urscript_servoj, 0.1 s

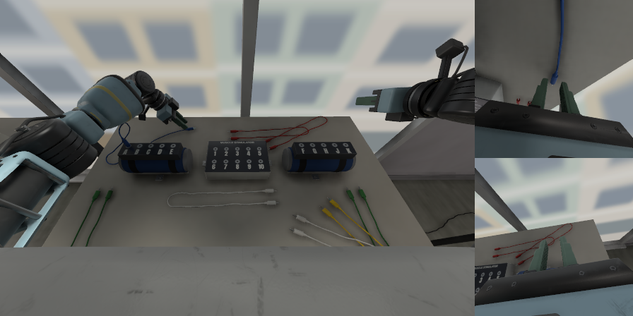R joints -8 112 31 124 49 -42 -110, 564 -353 1046, 81 6 -58, 8 -100 0, 25. L joints 102 22 -75 34 99 -73 -70, 702 227 841, 11 -44 -89, 97 24 1, 25. Torso joints 408. Base. Head 0 54. Camera 186 0 1304, 59 0 -81, 0 -100 0
servoj([-0.1459, 1.9472, 0.5439, 2.1705, 0.8622, -0.7321, -1.9207]) # right
rq_move(198) # right
servoj([1.7758, 0.3842, -1.3064, 0.6019, 1.7353, -1.2762, -1.2159]) # left
rq_move(198) # left
set_torso([0.408])
set_base([0.000, 0.000, 0.0000])
set_head([-0.0008, 0.9442])

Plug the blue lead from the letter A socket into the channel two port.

servoj([-0.1456, 1.9463, 0.5435, 2.1704, 0.8619, -0.7318, -1.9211]) # right
servoj([1.7406, 0.3427, -1.2669, 0.5111, 1.7631, -1.2502, -1.3030]) # left
